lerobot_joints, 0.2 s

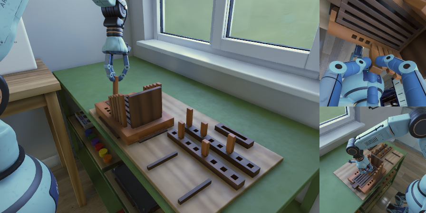R joints -32 26 95 -9 71 127, 373 211 186, -23 -24 -94, 3 -97 24, 11, tips 0 -11 145, 13 7 146, -14 7 146. Torso joints 270. Base. Camera 72 -510 466, 51 72 -47, 81 -58 -2
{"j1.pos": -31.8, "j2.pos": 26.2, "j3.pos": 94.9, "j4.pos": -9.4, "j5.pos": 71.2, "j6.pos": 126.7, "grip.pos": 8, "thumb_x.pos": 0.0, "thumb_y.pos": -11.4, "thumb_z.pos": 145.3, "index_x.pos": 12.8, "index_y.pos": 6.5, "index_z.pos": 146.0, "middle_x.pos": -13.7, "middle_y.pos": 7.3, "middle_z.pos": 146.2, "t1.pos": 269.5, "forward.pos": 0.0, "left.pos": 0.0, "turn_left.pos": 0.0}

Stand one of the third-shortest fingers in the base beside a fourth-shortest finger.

{"j1.pos": -33.2, "j2.pos": 27.8, "j3.pos": 98.2, "j4.pos": -9.5, "j5.pos": 67.8, "j6.pos": 128.8, "grip.pos": 0, "thumb_x.pos": 0.0, "thumb_y.pos": -9.7, "thumb_z.pos": 144.5, "index_x.pos": 7.9, "index_y.pos": 5.5, "index_z.pos": 144.0, "middle_x.pos": -8.8, "middle_y.pos": 6.2, "middle_z.pos": 144.2, "t1.pos": 269.5, "forward.pos": 0.0, "left.pos": 0.0, "turn_left.pos": 0.0}
